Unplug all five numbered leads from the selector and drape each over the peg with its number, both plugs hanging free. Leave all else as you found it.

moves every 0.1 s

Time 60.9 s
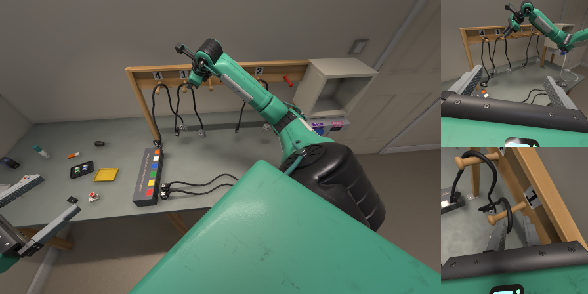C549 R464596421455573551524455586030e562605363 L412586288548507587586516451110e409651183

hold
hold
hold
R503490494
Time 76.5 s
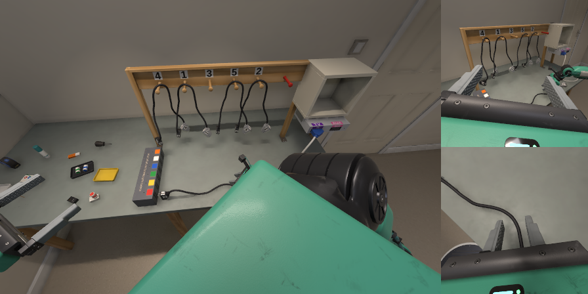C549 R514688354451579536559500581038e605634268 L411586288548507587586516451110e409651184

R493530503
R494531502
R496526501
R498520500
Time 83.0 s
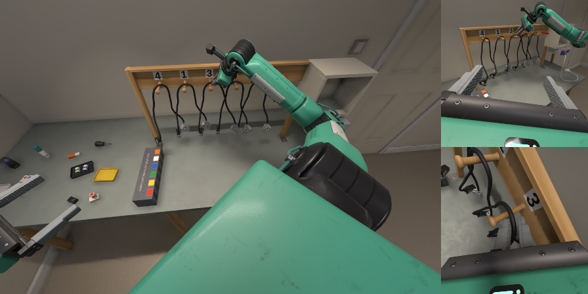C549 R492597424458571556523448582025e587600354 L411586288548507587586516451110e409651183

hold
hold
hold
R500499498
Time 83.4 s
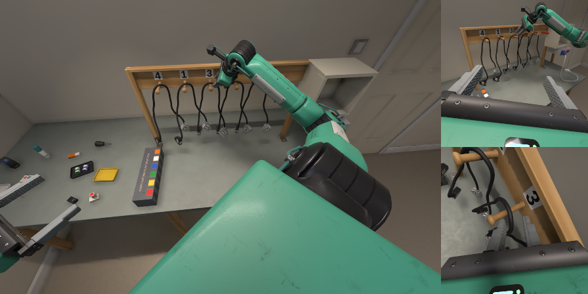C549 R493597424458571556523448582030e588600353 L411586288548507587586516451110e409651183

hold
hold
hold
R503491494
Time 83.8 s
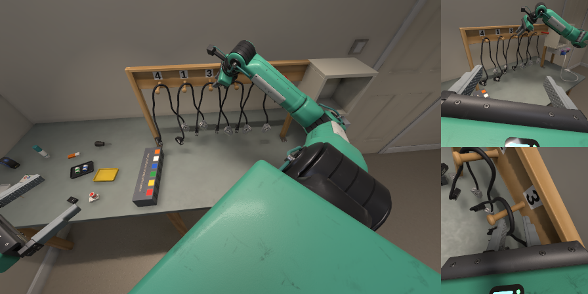C549 R493597424458571556523448582030e588600353 L411586288548507587586516451110e409651183

R506482487500500500540
R507478472500500500540
R507480458500500500540
R505487448500500500540e510505491
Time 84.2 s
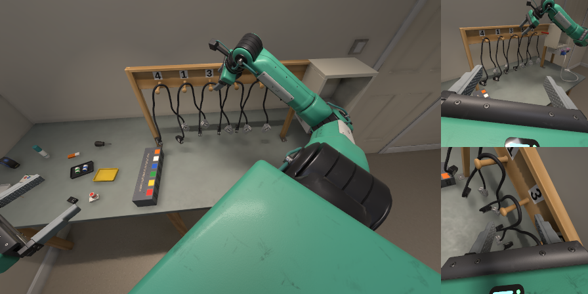C549 R496589411458571557523448582070e592597352 L411586288548507587586516451110e409651183

R504493443500500500540e506511490
R502496443e504510492
R502496446e503507494
R502497456e502504496
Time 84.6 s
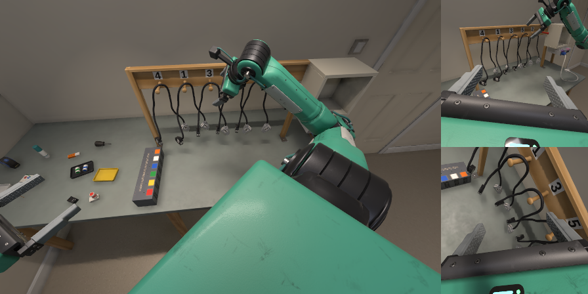C549 R497587389458571557523448582110e594602348 L411586288549507587586516451110e409651183

R502498469e501501498
R501498483e499499501
Re499499502
hold
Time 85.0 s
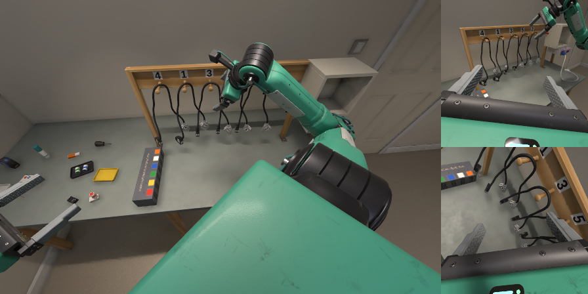C549 R497587384458571557523448582110e594602348 L411586288548507587586516451110e409651184

hold
hold
hold
hold
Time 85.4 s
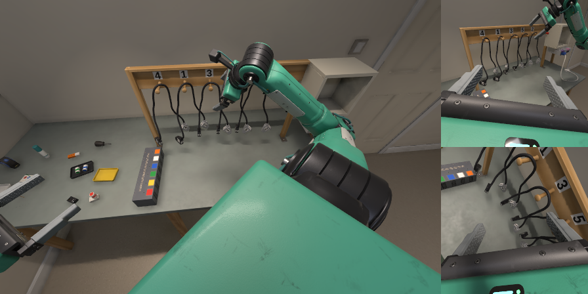C549 R497586384458571556523448582110e594602348 L411586288548507587586516451110e409651184

hold
hold
hold
hold
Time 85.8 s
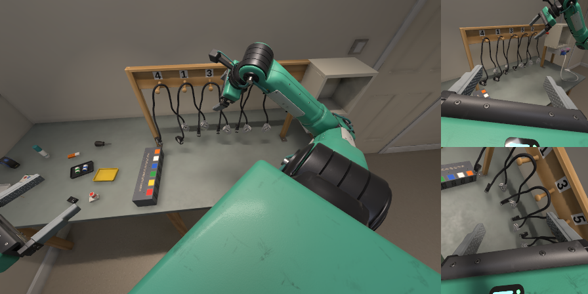C549 R497587384458571556523448582110e594602348 L411586288548507587586516451110e409651184

hold
hold
hold
hold
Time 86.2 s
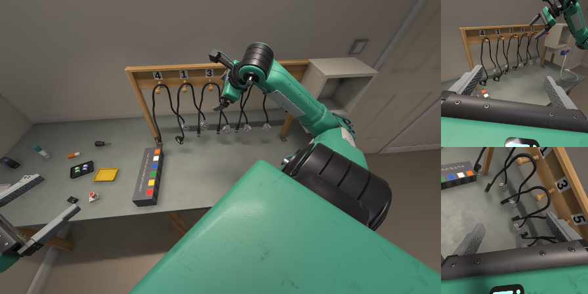C549 R497587384458571556523448582110e594602348 L411586288548507587586516451110e409651184

hold
hold
hold
hold
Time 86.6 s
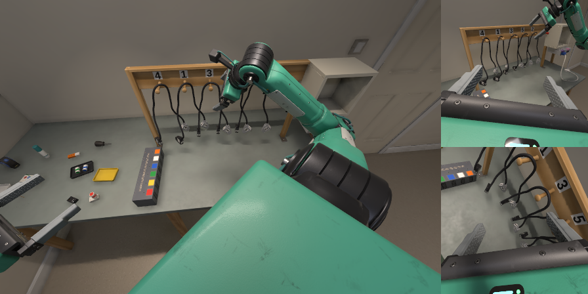C549 R497587384458571556523448582110e594602348 L411586288548507587586516451110e409651184

done
